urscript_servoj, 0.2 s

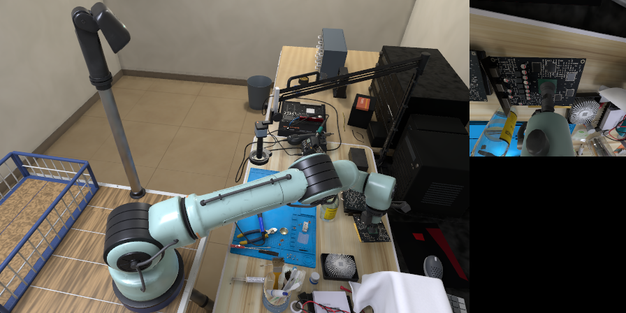R joints -24 76 29 63 -50 50 -136, 894 319 72, 13 -9 -99, 37 -92 13, 0. Camera 547 -392 971, -15 74 -66, 98 19 -1
servoj([-0.4135, 1.3323, 0.5038, 1.1012, -0.8728, 0.8742, -2.3789])
rq_move(255)

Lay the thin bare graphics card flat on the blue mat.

servoj([-0.4848, 1.1937, 0.3403, 1.3244, -0.9673, 0.7598, -2.1891])
